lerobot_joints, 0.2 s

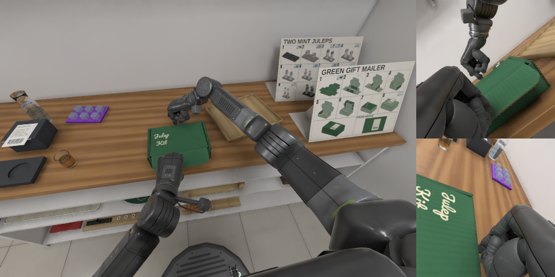R joints 63 8 -47 49 78 -62 -45, 618 7 867, 1 18 -98, 40 90 17, 0, tips 21 44 80, 17 47 124, 6 43 74, -10 40 66, -22 39 60. L joints 6 15 -49 126 -33 -62 44, 405 9 876, 55 -12 -83, -81 17 -56, 0, tips 21 -44 80, 17 -47 124, 6 -44 74, -10 -40 66, -22 -39 60. Torso joints 298. Base. Head -12 48. Camera 86 -16 1385, 63 -14 -77, -21 -98 1
{"right_j1.pos": 62.8, "right_j2.pos": 8.1, "right_j3.pos": -47.5, "right_j4.pos": 48.6, "right_j5.pos": 78.4, "right_j6.pos": -61.6, "right_j7.pos": -45.4, "right_grip.pos": 0, "right_thumb_x.pos": 21.0, "right_thumb_y.pos": 44.2, "right_thumb_z.pos": 80.1, "right_index_x.pos": 17.5, "right_index_y.pos": 46.8, "right_index_z.pos": 124.2, "right_middle_x.pos": 6.1, "right_middle_y.pos": 43.2, "right_middle_z.pos": 74.5, "right_ring_x.pos": -9.9, "right_ring_y.pos": 40.0, "right_ring_z.pos": 66.5, "right_little_x.pos": -22.4, "right_little_y.pos": 39.1, "right_little_z.pos": 59.7, "left_j1.pos": 5.8, "left_j2.pos": 14.6, "left_j3.pos": -48.5, "left_j4.pos": 126.4, "left_j5.pos": -33.4, "left_j6.pos": -62.2, "left_j7.pos": 43.7, "left_grip.pos": 0, "left_thumb_x.pos": 20.8, "left_thumb_y.pos": -43.8, "left_thumb_z.pos": 80.4, "left_index_x.pos": 17.3, "left_index_y.pos": -47.3, "left_index_z.pos": 124.4, "left_middle_x.pos": 6.0, "left_middle_y.pos": -43.5, "left_middle_z.pos": 74.4, "left_ring_x.pos": -10.2, "left_ring_y.pos": -40.2, "left_ring_z.pos": 66.4, "left_little_x.pos": -22.0, "left_little_y.pos": -39.0, "left_little_z.pos": 60.0, "t1.pos": 298.4, "forward.pos": 0.0, "left.pos": 0.0, "turn_left.pos": 0.0, "pan.pos": -11.9, "tilt.pos": 48.0}

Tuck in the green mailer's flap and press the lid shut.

{"right_j1.pos": 62.1, "right_j2.pos": 8.8, "right_j3.pos": -47.7, "right_j4.pos": 50.7, "right_j5.pos": 78.0, "right_j6.pos": -61.6, "right_j7.pos": -44.2, "right_grip.pos": 0, "right_thumb_x.pos": 21.1, "right_thumb_y.pos": 44.3, "right_thumb_z.pos": 80.7, "right_index_x.pos": 17.2, "right_index_y.pos": 47.7, "right_index_z.pos": 125.4, "right_middle_x.pos": 6.0, "right_middle_y.pos": 43.0, "right_middle_z.pos": 75.1, "right_ring_x.pos": -9.8, "right_ring_y.pos": 40.2, "right_ring_z.pos": 66.4, "right_little_x.pos": -22.4, "right_little_y.pos": 39.1, "right_little_z.pos": 59.7, "left_j1.pos": 5.8, "left_j2.pos": 14.6, "left_j3.pos": -48.5, "left_j4.pos": 126.4, "left_j5.pos": -33.4, "left_j6.pos": -62.2, "left_j7.pos": 43.7, "left_grip.pos": 0, "left_thumb_x.pos": 20.7, "left_thumb_y.pos": -43.8, "left_thumb_z.pos": 80.3, "left_index_x.pos": 17.0, "left_index_y.pos": -47.9, "left_index_z.pos": 124.8, "left_middle_x.pos": 6.0, "left_middle_y.pos": -43.5, "left_middle_z.pos": 74.3, "left_ring_x.pos": -10.1, "left_ring_y.pos": -40.1, "left_ring_z.pos": 66.8, "left_little_x.pos": -22.0, "left_little_y.pos": -38.7, "left_little_z.pos": 60.8, "t1.pos": 298.4, "forward.pos": 0.2, "left.pos": 0.0, "turn_left.pos": 0.0, "pan.pos": -11.9, "tilt.pos": 48.0}
